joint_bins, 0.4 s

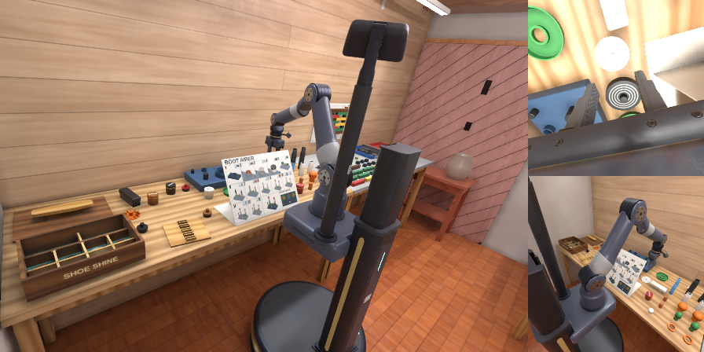R joints 10 41 76 1 63 -103, 555 -84 178, 0 1 -100, -100 -6 0, 50. Torso joints 505. Base. Camera -536 917 688, 69 -61 -39, -61 -78 12

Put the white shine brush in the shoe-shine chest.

162 148 119 129 118 95 115 128 128 128 128
